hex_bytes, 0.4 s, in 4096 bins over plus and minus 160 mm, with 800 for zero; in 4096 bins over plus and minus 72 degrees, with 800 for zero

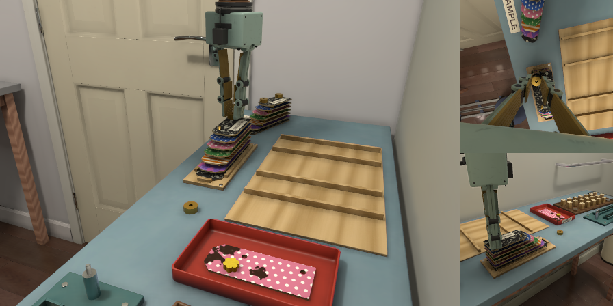R 10 273 902, 0 100 0, 77 0 -64, 26. Camera 1302, 0 41 91, 100 -1 0

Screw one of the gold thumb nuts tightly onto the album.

800800800800800849E80
